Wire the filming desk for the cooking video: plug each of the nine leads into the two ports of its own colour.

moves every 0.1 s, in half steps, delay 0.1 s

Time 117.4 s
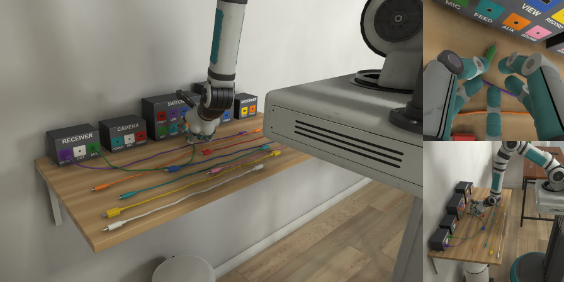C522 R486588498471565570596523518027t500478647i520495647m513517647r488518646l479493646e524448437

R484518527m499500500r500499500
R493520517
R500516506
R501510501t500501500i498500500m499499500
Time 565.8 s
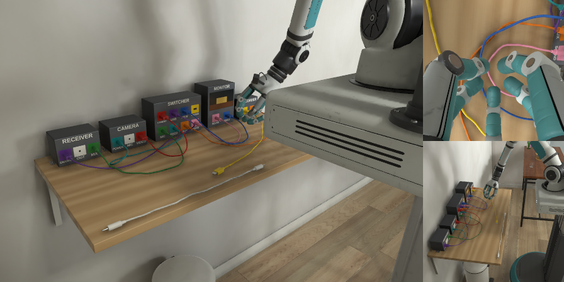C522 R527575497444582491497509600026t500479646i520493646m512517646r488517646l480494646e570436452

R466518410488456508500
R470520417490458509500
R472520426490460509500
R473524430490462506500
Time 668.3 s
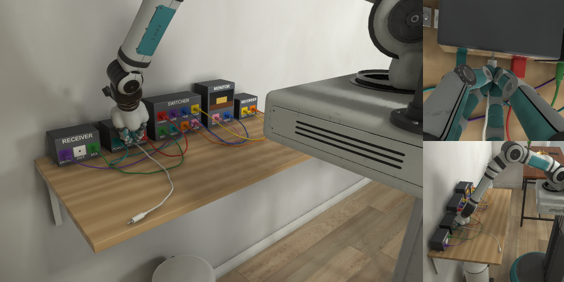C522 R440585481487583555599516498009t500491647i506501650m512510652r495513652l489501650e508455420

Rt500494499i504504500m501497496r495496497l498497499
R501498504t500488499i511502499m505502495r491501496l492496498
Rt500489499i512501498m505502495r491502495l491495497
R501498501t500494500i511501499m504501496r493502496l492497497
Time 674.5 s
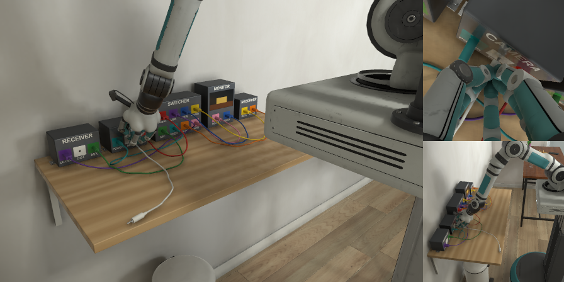C522 R441587481460578548589519542005t500490646i509498649m502508648r490509651l486494648e513451425

R495492512
R495490512m496493496
R492492515t500502498i495503496
R491496514m496493496
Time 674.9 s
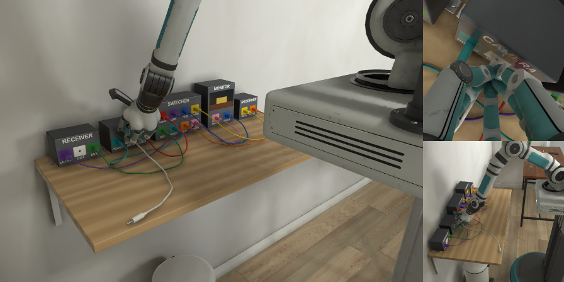C522 R441586482460578549588519543005t500490646i509498649m501508648r489508651l486494648e514450425

Rr508491494
Rt500502499i495503497
R495496510m496494496
hold
R497496508i495503497r507491494
R500496506
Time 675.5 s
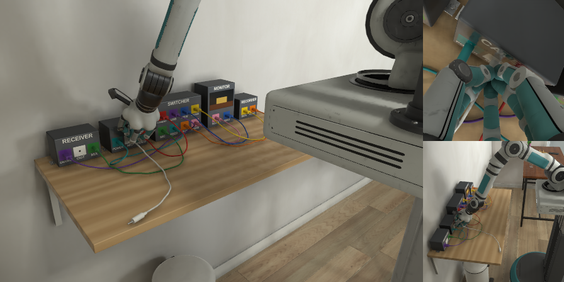C522 R441586482460578549588519542005t500490645i509498649m501507647r489509651l485494648e514451425

R501498501
R501498501t500500499i499502498m499497497r505493495l507504496
Rt500495501i506499499m503502499r500500497l502502498
R501496501t500492501i511498499m506506500r496504497l499501499
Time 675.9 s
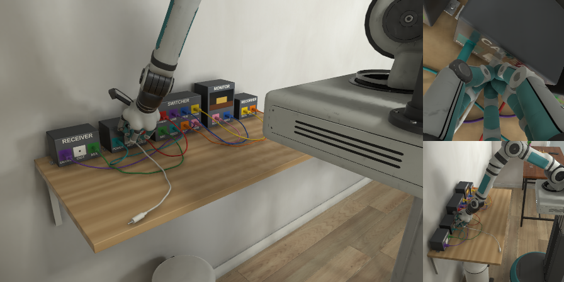C522 R441586482459577549588519542004t500490645i510498649m501507647r490508650l486494648e514451425

Ri511498499m506506500r496504497l498501498
Ri507498499r497504497l499501498
Ri504498500m503503500r499503499
R503496500t500496500i507496501m504505500r499505500l496499500
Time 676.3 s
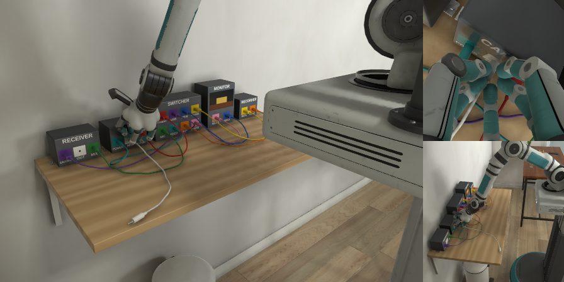C522 R441586482459577549588520542017t500482646i516497645m507512646r486512646l485495646e514451425

R504494499t500495500i508494502m504505500r499505500l495498500
R507490493i508494502m504504500r499504500
R512484489t500499500i506495502r500501500
R517474483i502498502r501500501l499500501
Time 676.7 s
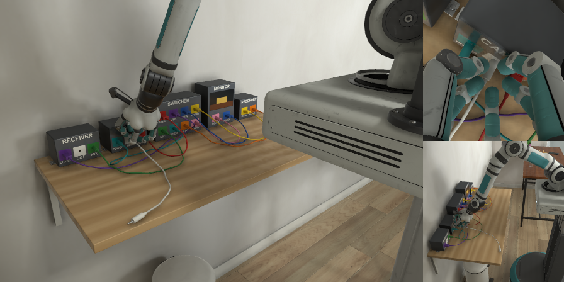C522 R441584482459577550588520542027t500478646i521493646m511517646r486517646l481493646e514450425

R520464477499498499500i498501501
R525462467499492496500i497503499
R526462460498486491500t500501501r501500500
R527468455497476487500
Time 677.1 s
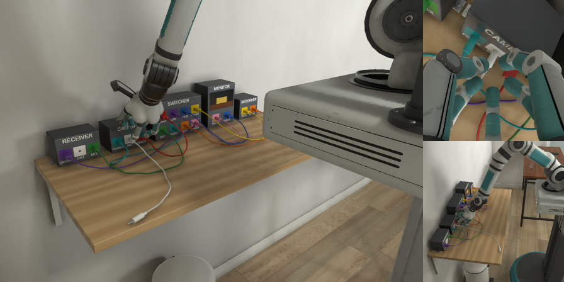C522 R445578477459577548588519545027t500478646i522492648m512517646r486517647l480493647e518443421

R527476452494468484500i498500500r501500500
R528486451493464483500
R526490451493460483500
R524494449488458484500
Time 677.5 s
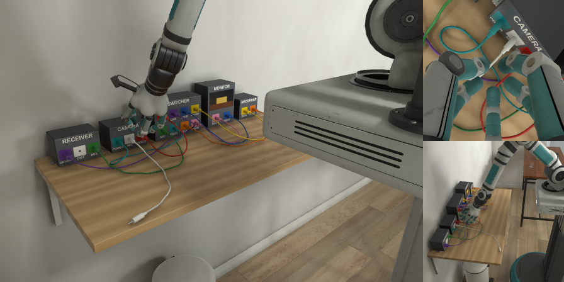C522 R450573466459584536577511562026t500479647i520493647m512517646r487517647l480493647e524434418

R524496449484456485500
R523498450489456488500
R523498450495456491500
R523500448495456494500
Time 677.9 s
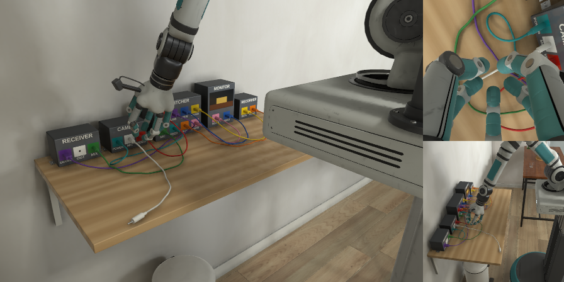C522 R455572455460590516555509583026t500479647i520493647m512517646r487517647l480493647e529431417

R523502448493454495500
R523506448490454498500
R521506449489454499500
R521506449489454502500
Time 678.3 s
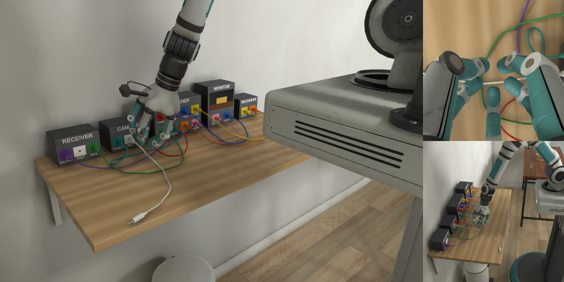C522 R459573443461592499524512596026t500479647i520493647m512517646r487517647l480493647e531429417

R521508449487454506500
R520508447487456512500
R520510447486458515500
R519512449486460518500
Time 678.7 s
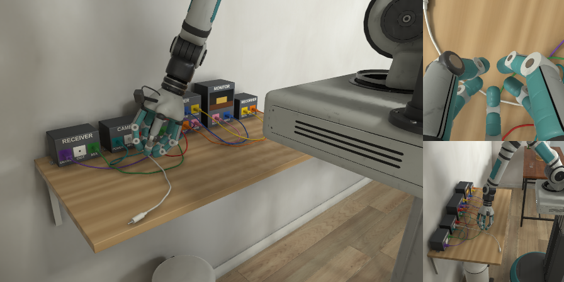C522 R463575431461589477490521597026t500479647i520493647m512517646r487517647l480493647e530430419

R520514447486460520500
R519518449487464525500
R517520447486466526500
R514524450487470528500
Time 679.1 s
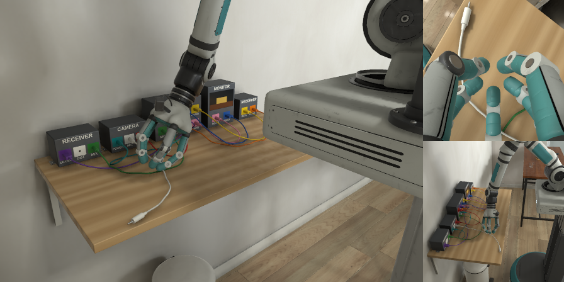C522 R467578419458580457460526588026t500479647i520493647m512517646r487517647l480493647e527435423

R511526453489474526500
R508528461492480521500
R505526469494484514500
R504518480
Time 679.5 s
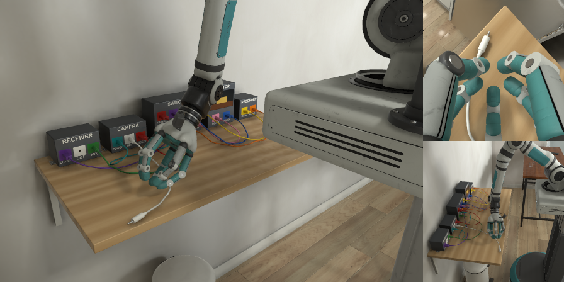C522 R469584408455568442439524575026t500479647i520493647m512517646r487517647l480493647e521444428

R503510489499496501500
hold
hold
R503498500
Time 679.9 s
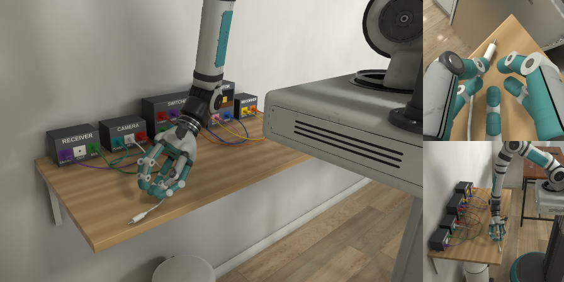C522 R469587405456565439435524572026t500479647i520493647m512517646r487517647l480493647e519447429

hold
R501500499
R499504490
R494508478
R489514470
R487518464
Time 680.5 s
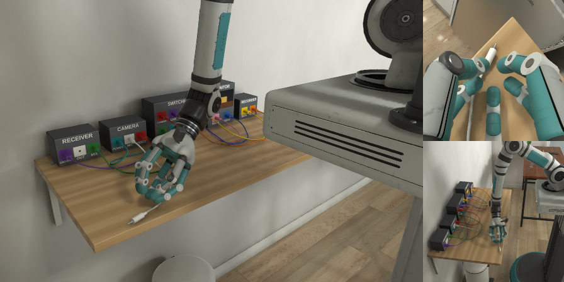C522 R468588402456565439435524572026t500479647i520493647m512517646r487517647l480493647e517448428

R490518471501500501500
R495518483
R500516494
R501512499t500502500i499501500m500499501r501498500l502501500
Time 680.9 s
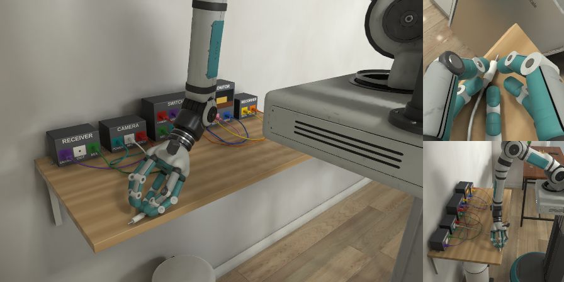C522 R465593397456566439435523572026t500479647i520493647m512517646r487517647l480493647e513452425

R501508499t500506500i495502500m498496501r503496500l505502500
R501508499m498496500r502496500l504502500
Rt500506500i495502500m497495500r502496500l504503500
R501504499t500506499i495502499m496495499r501496500l504503500
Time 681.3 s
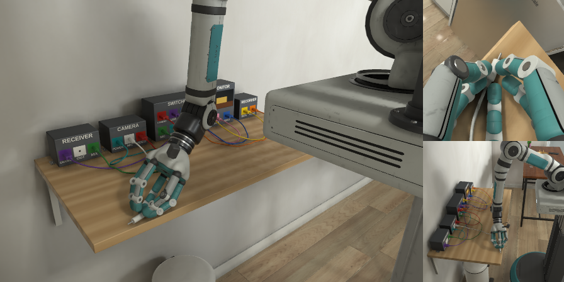C522 R465595397456566439435523572016t500484647i516495647m511514647r492513646l486494646e512454425

Rt500506500i495502500m497495500r501496501
Rt500506500i495502500m496495500r501496501l503503501
Rt500506499i495501500m496495499r501495500l504503500
Rt500508499i494502500m495494499r502494500l505503500
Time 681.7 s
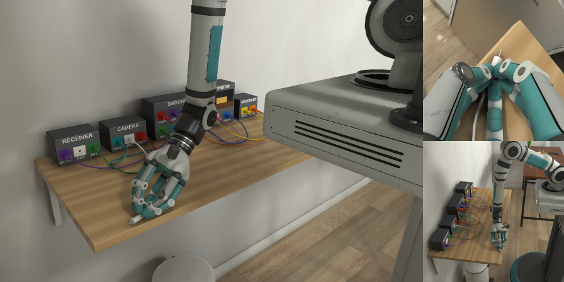C522 R465595397456566439435523572008t500489648i512497648m508510648r495511647l489495647e512454426

Rt500508498i492502501m494493501r503492501l507504501
Rt500509498i491503500m494492500r504491500l508504500
Rt500511498i489503498m492490497r505490498l510505498
hold
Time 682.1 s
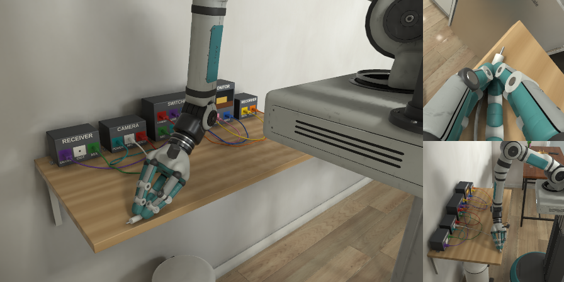C522 R465595397455566439435523572006t500489651i510497652m508509652r496510651l491495651e512454426

Rt500514494i488504494m491489494r505489495l511505495
Rt500527484i468511480m479473479r517472480l530512481
Rt500541470i450516457m467457456r529457457l549518458
Rt500549455i441519432m462450430r535450432l558520432
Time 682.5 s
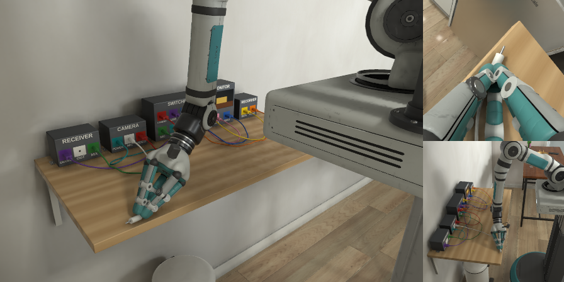C522 R465595397455565439435523572001t500492651i508497651m507507652r497507651l492498651e512454426

Ri442519431r534451432
Rl557517432
Rt500546457l556516433
hold
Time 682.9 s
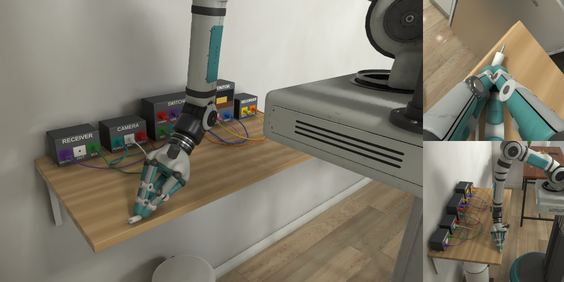C522 R465595397456565439435523572000t500494650i507498651m507507651r498507650l494499650e512454426

hold
R500500500
R500496500
R499494501
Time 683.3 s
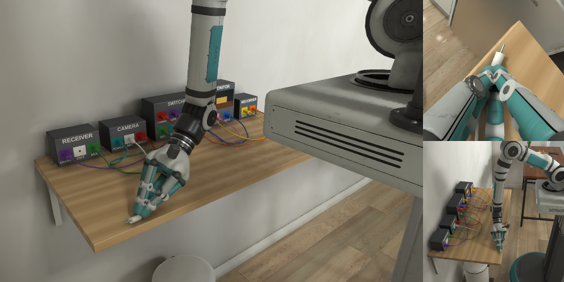C522 R465595397456565439435523572000t500494650i507498651m507507652r498507650l494499650e512454426

R500492503l557516433
R498488504
R500486506
R498482507
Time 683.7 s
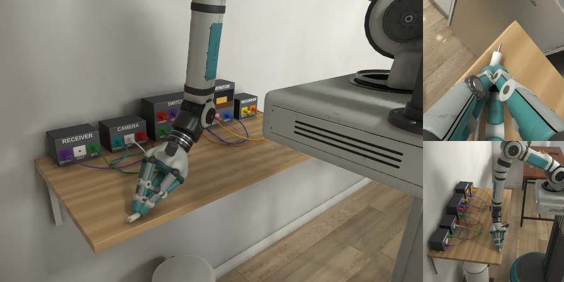C522 R464593398456566439435523572000t500494650i507498651m507507652r498507650l493499650e512453425

R497478508
R494470511
R492468512
R495478510
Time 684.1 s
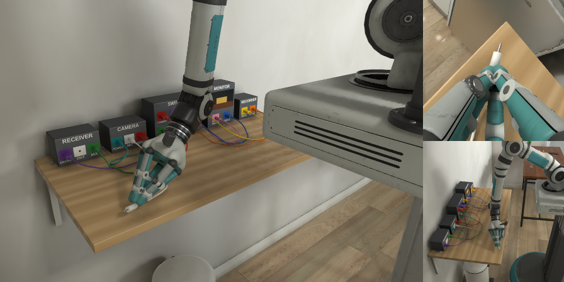C522 R463588400456566439435523572000t500494650i507498651m507507652r498507650l493499650e514449425

hold
hold
hold
hold
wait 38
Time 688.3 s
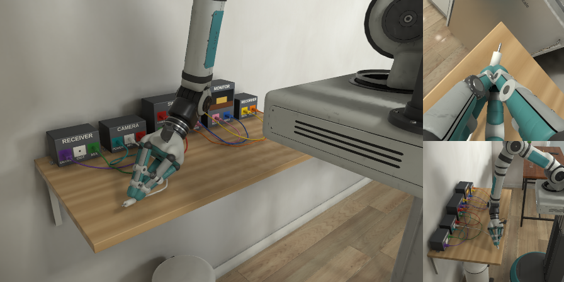C522 R462586401456566439435523572000t500494650i507498651m507507652r498507650l493499650e516448425

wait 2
R497492505500502500500
R492486512503506500500
R485482519506512498500
R480478523507518493500
R474478528511528488500
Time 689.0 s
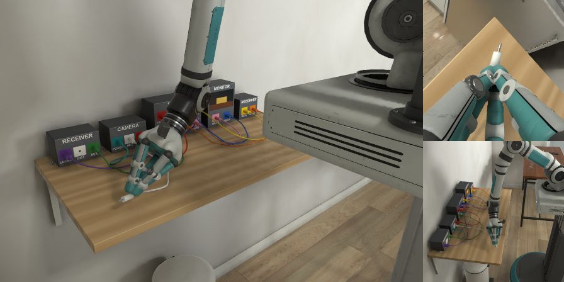C522 R460584403453567442439522576000t500494650i507498651m507507652r498507650l493499650e517445424

R470480532512534487500
R470484532512538484500
R471486531509542484500
R471488528508542485500
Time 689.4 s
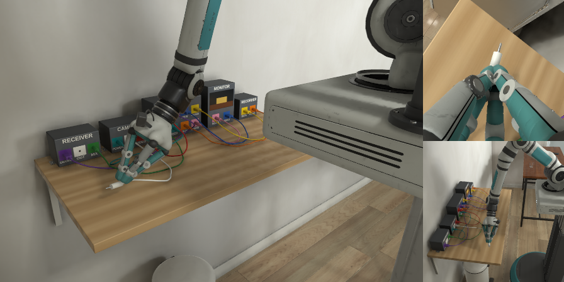C522 R453581411449576460461521590000t500494650i507498651m507507652r498507650l493499650e520439418

R473492527508540485500
R473494527508540488500
R471494528506544489500
R471494528506546489500
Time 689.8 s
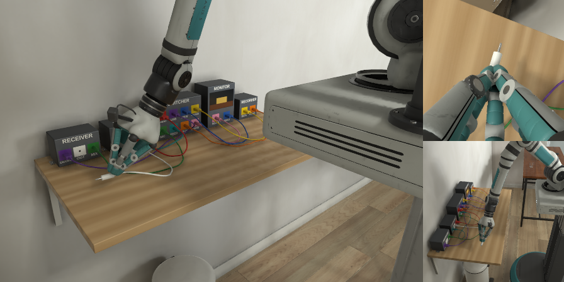C522 R446580417449584481492518598000t500494650i507498651m507507652r498507650l493499650e520436412

R471494528505546490500
R471496528503546492500
R473498530505546493500
R471498528505544493500
